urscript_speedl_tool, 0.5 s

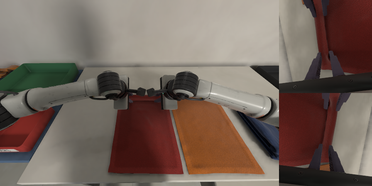R 89 425 379, -16 83 54, -1 -55 84, 20. L -48 426 379, 15 83 54, 1 54 -84, 26. Base. Head 0 46. Camera 1285, 0 72 70, 100 0 0

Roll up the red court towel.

speedl(in_tool([0.005, 0.036, -0.036, 0.52, 0.01, 0.08]), a=5) # right
rq_move(199) # right
speedl(in_tool([0.006, -0.037, -0.037, -0.51, 0.00, -0.08]), a=5) # left
rq_move(189) # left
set_base([0.000, 0.000, 0.000])
set_head([0.00, 0.00])
